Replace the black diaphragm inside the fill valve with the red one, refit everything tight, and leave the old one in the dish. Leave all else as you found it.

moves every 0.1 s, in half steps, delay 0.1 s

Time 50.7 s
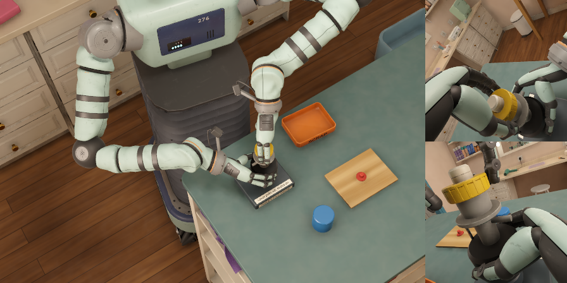C558 R512869459579542545549500413063t512503604i517577605m503579605e394863472 L511846459501600501512499599053t513494605i518428606m504428606e569776525

L500498500501598503500
L499498497501596503500
L498498499501598503500
L497498501501600503500t500499500m500501500
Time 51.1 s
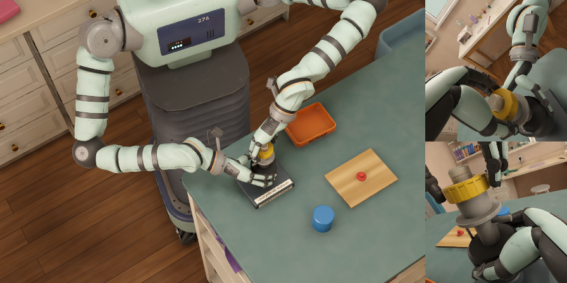C558 R512869459579542545550500413063t512503604i517577605m503579605e394863472 L512846459501600500576499565053t513494605i518428606m504428606e577789526

L497498501499588502500t500495500i500504500m500505500
L497498501500566500500
L497496501500538500500t500495500m500505500
L497498501500514500500t500496500i500504500m500506500
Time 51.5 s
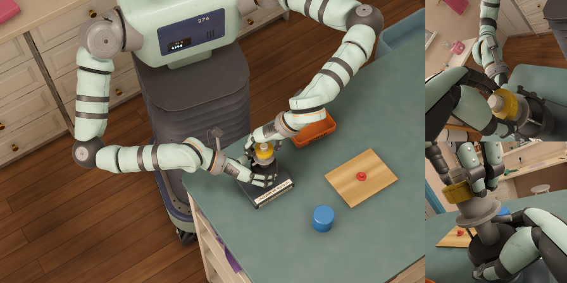C558 R512869459579542545550500413062t513503604i517577605m503579605e394863472 L512846459500600500600500505047t513490605i518431606m504432606e574800518

Lt500496500i500505500m500506500
L499498502t500501500m500501500
Lt500498500i500502500m500502499
L499498502500484500500t501491499i499505499m500504499
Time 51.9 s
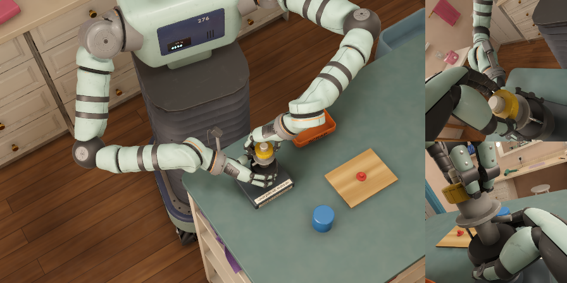C558 R512869459579542545550500413062t513503604i517577605m503579605e394863472 L512846459500600500600500499042t513489605i518434606m504435606e573801517

L499498502500462500500t501484497i499509498m500506498e514484519
L500498500501436498500t501483497i499510498m500507498
L500498500501412498500t502482497i500511498m500508498
L499496502498402499500t501483497
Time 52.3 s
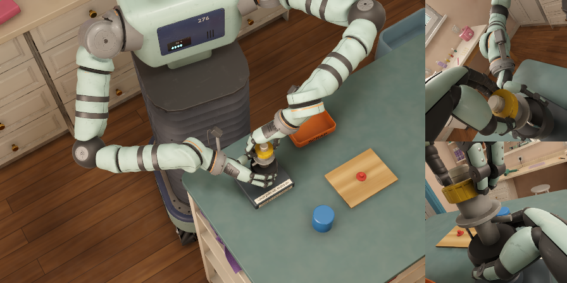C558 R512869459579542545550500413062t513503604i518577605m503579605e394863472 L512846459501600501594499535040t513487604i518434605m504435605e576797521

L497496501497402501500e487418525
L497496501499402502500
L497496501500402500500
L497498501500402500500
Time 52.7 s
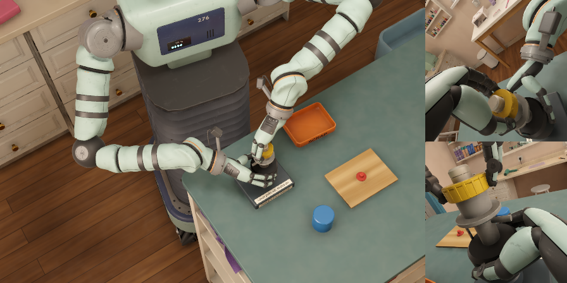C558 R512869459579542545550500413062t513503604i517577605m503579605e394863472 L512846459500600500552500585039t512487604i518435605m504435605e574781527

L497496501498400499500
L497496501499398497500
L498496499501396498500e399446456
L498496499501396498500
